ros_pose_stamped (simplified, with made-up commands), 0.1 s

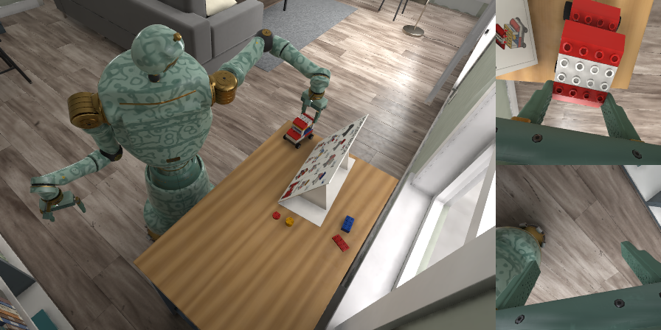R 194 -473 633, 1 0 -100, 5 -100 0, 110. L 149 651 859, 0 0 -100, -92 -39 0, 63. Base. Camera 996 -23 1741, -58 26 -78, 34 94 6
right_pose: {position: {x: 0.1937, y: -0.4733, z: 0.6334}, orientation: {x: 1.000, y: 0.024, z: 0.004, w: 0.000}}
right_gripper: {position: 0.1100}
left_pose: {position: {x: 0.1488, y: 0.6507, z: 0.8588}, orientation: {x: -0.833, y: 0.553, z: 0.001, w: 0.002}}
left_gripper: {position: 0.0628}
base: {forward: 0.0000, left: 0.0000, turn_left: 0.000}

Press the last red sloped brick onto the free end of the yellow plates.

right_pose: {position: {x: 0.1940, y: -0.4724, z: 0.6348}, orientation: {x: 1.000, y: 0.024, z: 0.004, w: 0.001}}
left_pose: {position: {x: 0.1482, y: 0.6515, z: 0.8555}, orientation: {x: -0.833, y: 0.553, z: 0.000, w: 0.001}}
left_gripper: {position: 0.0528}
base: {forward: 0.0001, left: -0.0001, turn_left: 0.000}
